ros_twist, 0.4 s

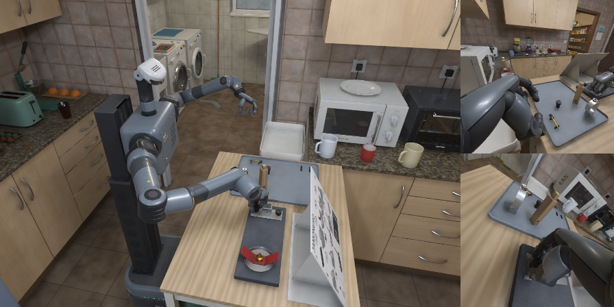R 540 -196 54, 0 -1 -100, 43 90 0, 23, tips 18 27 123, 25 66 124, 6 68 124, -13 40 64. L 462 324 223, -1 -66 -75, -98 17 -13, 12, tips 17 -26 108, 26 -66 109, 6 -44 74, -13 -40 66. Base. Camera 551 -1179 1005, -10 82 -56, 99 12 0

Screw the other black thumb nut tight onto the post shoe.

right_twist: {linear: {x: 0.000, y: -0.004, z: 0.000}, angular: {x: 0.02, y: 0.01, z: 2.02}}
right_gripper: {position: 0.022}
right_thumb: {thumb_x: -0.002, thumb_y: 0.005, thumb_z: 0.000}
right_index: {index_x: 0.000, index_y: 0.003, index_z: 0.000}
right_middle: {middle_x: 0.000, middle_y: 0.002, middle_z: 0.000}
right_ring: {ring_x: 0.000, ring_y: 0.000, ring_z: 0.008}
left_twist: {linear: {x: 0.000, y: 0.000, z: 0.000}, angular: {x: 0.00, y: 0.00, z: 0.00}}
left_gripper: {position: 0.012}
left_thumb: {thumb_x: 0.000, thumb_y: 0.000, thumb_z: 0.000}
left_index: {index_x: 0.000, index_y: 0.000, index_z: 0.000}
left_middle: {middle_x: 0.000, middle_y: 0.000, middle_z: 0.000}
left_ring: {ring_x: 0.000, ring_y: 0.000, ring_z: 0.000}
cmd_vel: {linear: {x: 0.000, y: 0.000}, angular: {z: 0.000}}
